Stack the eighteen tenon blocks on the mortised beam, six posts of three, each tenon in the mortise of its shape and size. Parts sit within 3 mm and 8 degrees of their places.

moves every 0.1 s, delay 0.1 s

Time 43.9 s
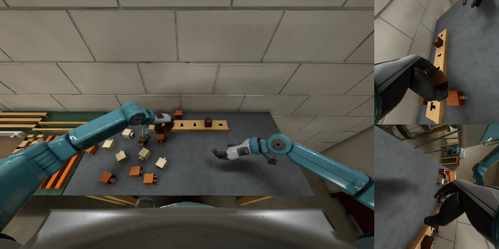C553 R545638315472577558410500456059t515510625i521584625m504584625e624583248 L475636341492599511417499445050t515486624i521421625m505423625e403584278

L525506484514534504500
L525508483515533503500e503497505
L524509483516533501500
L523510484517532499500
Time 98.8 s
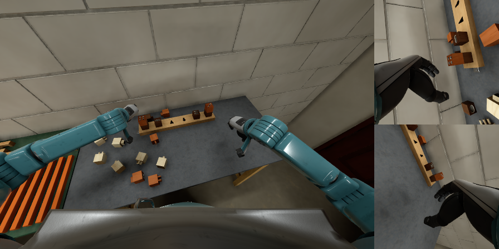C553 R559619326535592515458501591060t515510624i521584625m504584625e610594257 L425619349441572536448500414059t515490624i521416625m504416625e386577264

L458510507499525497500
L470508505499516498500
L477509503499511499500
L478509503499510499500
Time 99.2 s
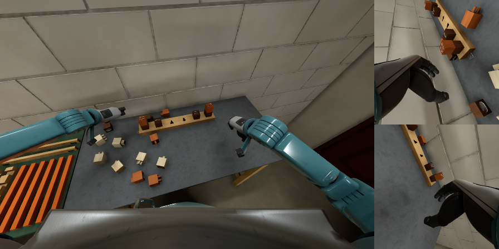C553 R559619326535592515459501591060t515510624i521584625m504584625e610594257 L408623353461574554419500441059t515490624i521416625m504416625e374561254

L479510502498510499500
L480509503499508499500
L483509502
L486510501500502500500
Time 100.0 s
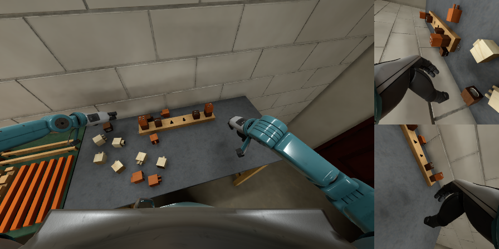C553 R559619326535592515458501591060t515510624i521584625m504584625e610594257 L394631354470576558411500453059t515490624i521416625m504416625e374556257

L489511500500502500500
L487517500
L483528499499499500500
L485531498
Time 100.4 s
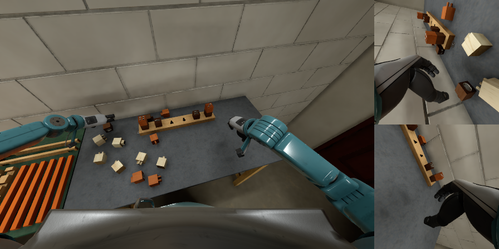C553 R559619326535592515458501591060t515510624i521584625m504584625e610594257 L388638354471576558410500455059t515490624i521416625m504416625e376566256

L490523498500499500500
L495512499
L498505500
hold
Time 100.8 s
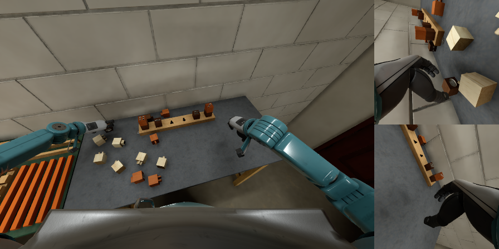C553 R559619326535592515458501591060t515510624i521584625m504584625e610594257 L384646353471577557411500454059t515490624i521416625m504416625e379572256

hold
hold
L497506505t501495500i500503500m500503500
L495514509t501494500i500505500m500505500
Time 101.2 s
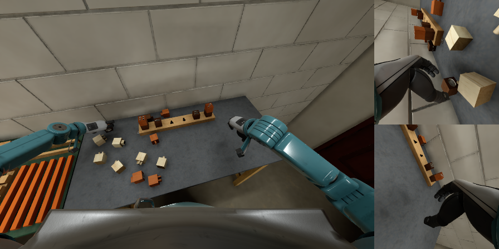C553 R559619326535592515459501591060t515510624i521584625m504584625e610594257 L384648354471576557411500454058t515490624i521417625m504417625e380573257

L494519512i500505500m500505500
L494519512t500495500i500505500m500505500
L495516511t500496500i500505500m500505500
L496512508i500505500m500505500
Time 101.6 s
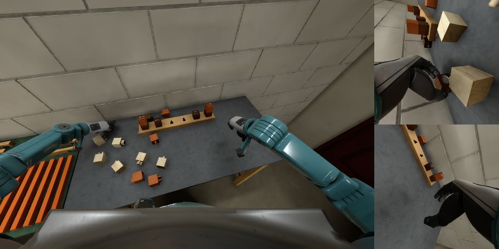C553 R559619326535592515459501591060t515510624i521584625m504584625e610594257 L382655358471577557411500454047t515484624i521422625m504422625e386579261

L498506504t500497500i500505500m500505500
L499502501t500496500i500505500m500505500
Li500505500m500505500
Lt500501500i500501500m500501500
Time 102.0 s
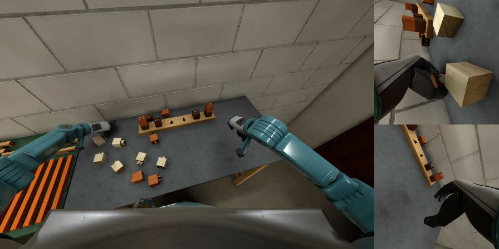C553 R559619326535592515459501591060t515510624i521584625m504584625e610594257 L381657360471577557411500454038t515481624i521428626m504428625e390582265

L500497500t500491499i500506499m500502499
L500492500t501480496i500511497m500505498
L500486500t502473492i499516495m500508497
L500483500t502475493
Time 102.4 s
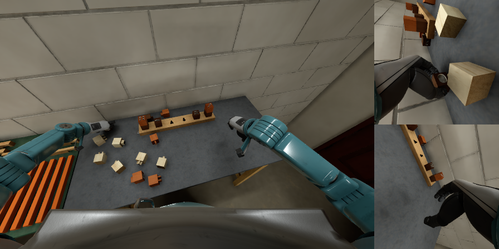C553 R559619326535592515459501591060t515510624i521584625m504584625e610594257 L381655360471577557411500454035t515479624i521429625m504429625e389581264

L500484500t502474492i499518495m500510497
L500486500t502475493
hold
L500497500t502474493
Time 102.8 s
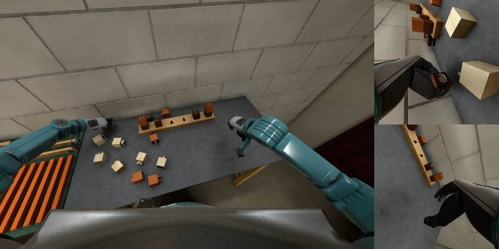C553 R559619326535592515459501591060t515510624i521584625m504584625e610594257 L381648360470576557411500454034t515478624i521430625m504429625e384577262

hold
hold
L503492498498499499500
L508483496496497498500e486477497
L515474493491493495500
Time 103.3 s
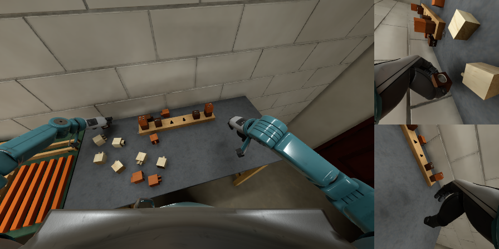C553 R559619326535592515459501591060t515510624i521584625m504584625e610594257 L382646359471578555412500453034t515479624i521430625m504429625e383575261

L520472489486489491500
L523474486482485487500
L524480485479481484500
L523486486478480481500
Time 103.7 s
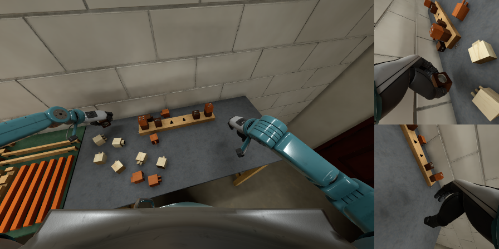C553 R559619326535592515459501591060t515510624i521584625m504584625e610594257 L391636354475591533421500439034t515479624i521430625m504429625e377559262

L522490487479480479500
L522494487481480478500
L521497487483480477500
L521500486485480476500
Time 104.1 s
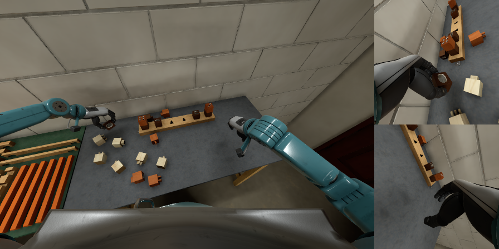C553 R559619326535592515459501591060t515510624i521584625m504584625e610594257 L401632347499600501443500418034t515479624i521430625m504429625e376555264

L520503485486480475500
L520507484489481474500
L520511484491481473500e497510488
L522516483493481472500e498516485
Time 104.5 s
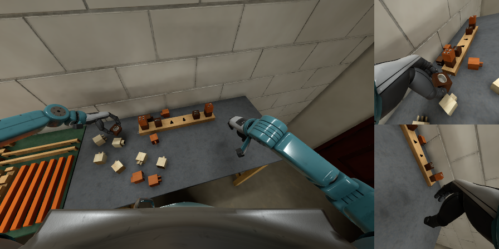C553 R559619326535592515458501591060t515510624i521584625m504584625e610594257 L411634340538592488468501405034t515479624i521430625m504429625e376557261

L523521482494481472500e501528480
L522529482496483476500e506539477
L520536483498486481500e512545477
L514535487499492489500e514540483
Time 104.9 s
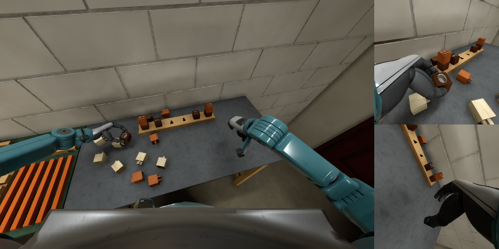C553 R559619326535592515458501591060t515510624i521584625m504584625e610594257 L423645332573568497496500400034t515479624i521430625m504429625e378573252

L507527493500497495500e513529491
L503516498500499499500e509517497
L501509500e506509498
L500504500e505508496
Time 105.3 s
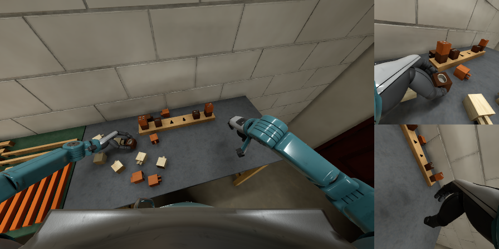C553 R559619326535592515458501591060t515510624i521584625m504584625e610594257 L425653331576565500499500400034t515479624i521430625m504429625e382582249

Le506511493
Le507513490
Le509515490
Le510516490
